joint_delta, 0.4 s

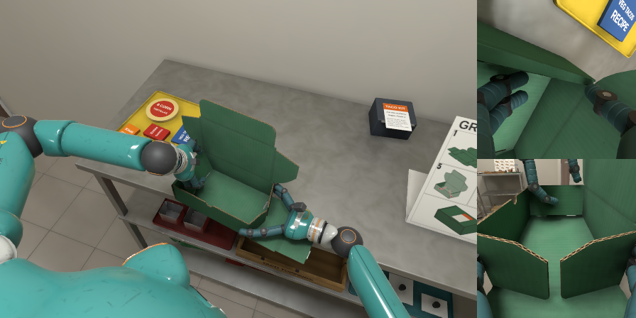R joints 28 47 -35 98 131 -44 2, 431 -67 903, 16 98 -15, 99 -15 4, 126, tips 0 -81 141, 12 78 144, -12 77 144. L joints 73 54 -68 124 44 -84 -77, 480 126 935, 58 -2 -82, 78 30 54, 61, tips 0 40 146, 12 -38 147, -12 -39 146. Torso joints 484. Base. Camera 25 -158 1633, 58 21 -79, 34 -94 0

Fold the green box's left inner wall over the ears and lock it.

R501501500498501496499499t500529509i500480507m500475507 L508510472505479508439499t500500500i500503500m500501500 B500500500
